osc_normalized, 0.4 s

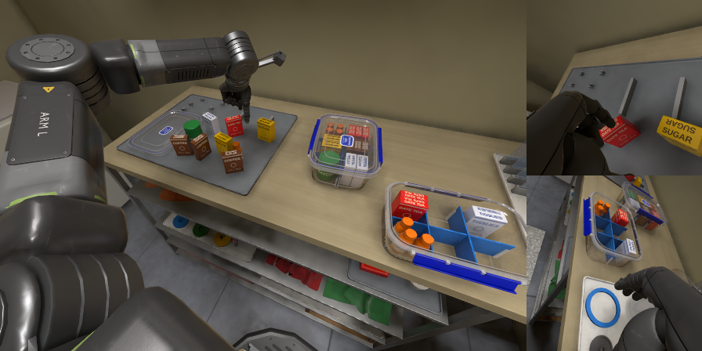R 459 -479 1021, 0 1 -100, 26 97 1, 96, tips 15 -12 123, 21 106 124, 4 106 125, -13 107 122, -28 104 102. L 565 446 980, 1 0 -100, -60 -80 0, 41, tips 15 -9 125, 15 -86 126, 6 -43 74, -10 -40 66, -21 -39 60. Base. Head 34 43. Camera 101 45 1336, 55 40 -73, 55 -83 -5

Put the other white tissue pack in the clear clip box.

[0.002, 0.002, 0.000, 0.000, 0.000, 0.000, -1.00, 0.000, 0.000, 0.000, 0.000, 0.000, 0.000, 0.000, 0.000, 0.000, 0.000, 0.000, 0.000, 0.000, 0.000, 0.000, -0.067, 0.622, -0.041, -0.003, 0.004, 0.534, 0.15, 0.000, 0.000, 0.000, 0.000, 0.000, 0.000, 0.000, 0.000, 0.000, 0.000, 0.000, 0.000, 0.000, 0.000, 0.000, 0.000, 0.000, 0.000, 0.000, 0.000]
